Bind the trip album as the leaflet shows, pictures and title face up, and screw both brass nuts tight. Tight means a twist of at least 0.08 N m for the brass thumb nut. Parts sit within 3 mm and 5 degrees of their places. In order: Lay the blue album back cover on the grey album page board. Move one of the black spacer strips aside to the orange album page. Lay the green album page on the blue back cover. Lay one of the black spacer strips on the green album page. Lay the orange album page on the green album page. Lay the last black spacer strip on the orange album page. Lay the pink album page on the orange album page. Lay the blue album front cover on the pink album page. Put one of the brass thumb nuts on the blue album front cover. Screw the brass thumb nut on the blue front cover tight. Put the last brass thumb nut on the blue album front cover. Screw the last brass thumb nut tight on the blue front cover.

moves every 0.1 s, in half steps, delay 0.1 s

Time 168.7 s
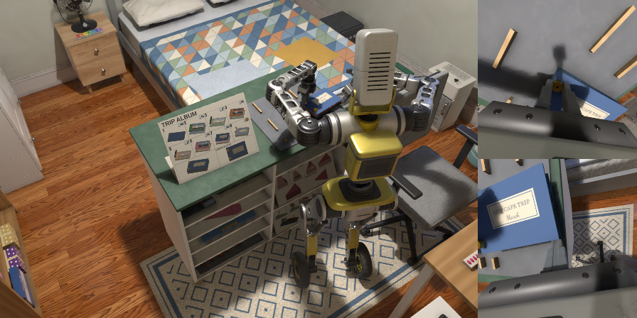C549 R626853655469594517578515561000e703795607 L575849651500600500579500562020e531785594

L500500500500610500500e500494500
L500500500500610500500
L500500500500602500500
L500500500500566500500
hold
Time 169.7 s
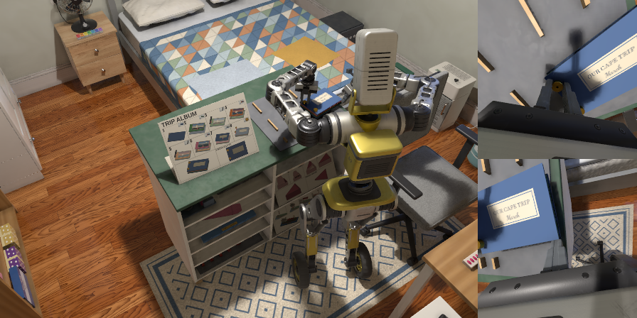C549 R626852655469594517578515561000e703794607 L575849651500600500597500477033e531785594

hold
L500500500500476500500
L500500502500434500500
L500500502500402500500e505496503
L500500502500390500500
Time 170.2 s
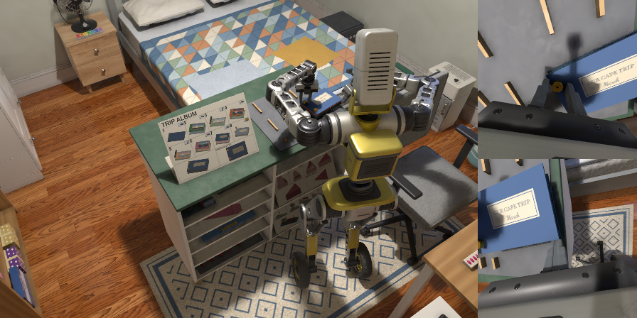C549 R626852655469594517578515561000e703794607 L575850651500600500598500518033e531785594

L500498502500390500500
L500500500498390500500e502498500
L500500500500390500500
L500500500500390500500
L498500500500390500500
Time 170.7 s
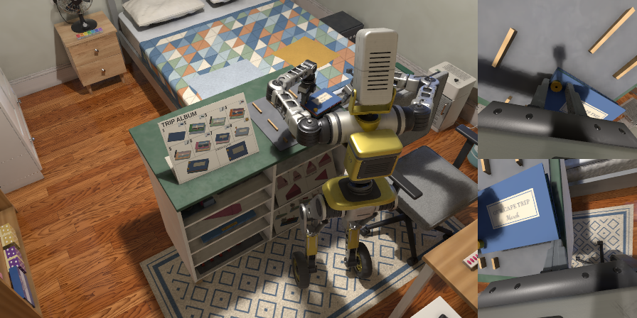C549 R626853655469594517578515561000e703794607 L575849651500600500537500593033e531785594

L498500500500390500500e498496498
L500500500500390500500
L500500500500390500500
L500500500500390500500e500498500
L500500500500390500500
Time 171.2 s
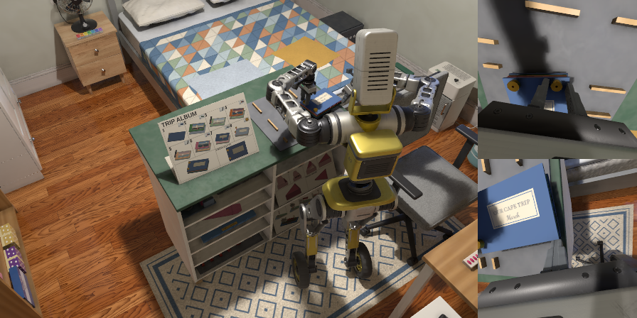C549 R626853655469594517578515561000e703795607 L575849651500600500441500581033e531784594

L502500500500390500500
L500500500500390500500e502498502
L500500500500390500500
L500500500500390500500
L500502500500390500500e502498502
